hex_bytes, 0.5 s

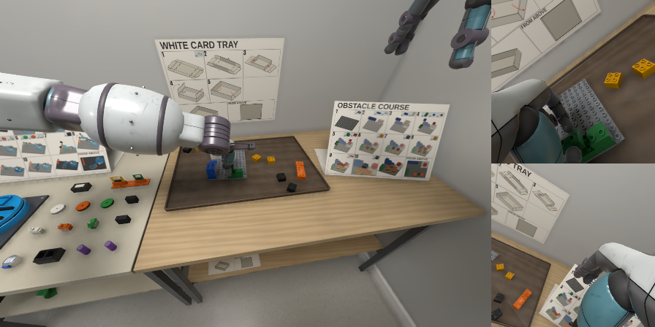R 310 37 346, 0 100 0, 3 0 100, 119, tips 21 -14 152, 30 130 154, 6 130 155. L -69 450 485, -1 100 0, 6 0 -100, 13, tips 25 -34 133, 26 -80 136, 8 -56 78. Base. Head 2 41. Camera 505, 0 66 75, 100 0 0

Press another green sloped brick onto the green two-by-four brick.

8008008008008008000008008008008008008008008008008047FC863812815803FFF800800800800800800800800800800800800800800
